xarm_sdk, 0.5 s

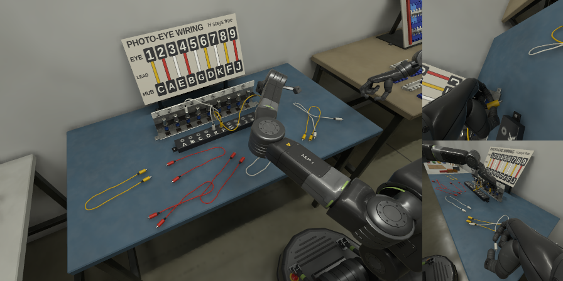R 431 -275 161, -27 39 -88, 82 57 0, 9, tips 17 30 107, 18 64 107, 7 44 74, -10 40 66, -21 39 60. L 694 79 106, 18 16 -97, -80 60 -5, 2, tips 17 -34 106, 18 -57 108, 7 -45 63, -10 -43 56, -22 -42 51. Base. Camera -7 620 785, 63 -23 -74, -40 -91 -6
right.set_servo_cartesian([431.5, -274.5, 161.1, 179.7, -28.1, 125.0])
right.set_gripper_position(80)
right.move_thumb(17.3, 29.9, 106.6)
right.move_index(17.6, 64.4, 107.4)
right.move_middle(6.6, 43.5, 74.1)
right.move_ring(-9.9, 40.1, 65.9)
right.move_little(-21.0, 39.2, 59.8)
left.set_servo_cartesian([693.8, 79.0, 106.1, -177.3, 13.8, -125.9])
left.set_gripper_position(17)
left.move_thumb(17.5, -34.2, 106.0)
left.move_index(18.4, -57.1, 108.3)
left.move_middle(6.6, -45.1, 62.8)
left.move_ring(-10.3, -42.7, 55.6)
left.move_little(-21.9, -41.9, 50.9)
base.move(0.0, 0.0, 0.0)

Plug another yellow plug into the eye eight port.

right.set_servo_cartesian([431.5, -274.3, 161.1, 179.8, -28.1, 125.0])
right.set_gripper_position(82)
right.move_thumb(17.2, 28.9, 106.2)
right.move_index(17.6, 64.6, 107.3)
right.move_middle(6.6, 43.7, 73.7)
right.move_ring(-10.0, 40.2, 65.8)
right.move_little(-21.6, 39.1, 60.1)
left.set_servo_cartesian([731.3, 117.0, 151.8, -174.7, 43.4, -142.3])
left.set_gripper_position(0)
left.move_thumb(18.6, -43.8, 101.5)
left.move_index(20.3, -47.2, 102.3)
left.move_middle(6.6, -45.2, 62.8)
left.move_ring(-10.4, -43.0, 55.2)
left.move_little(-21.5, -41.9, 51.0)
base.move(-0.1, -0.1, 0.0)
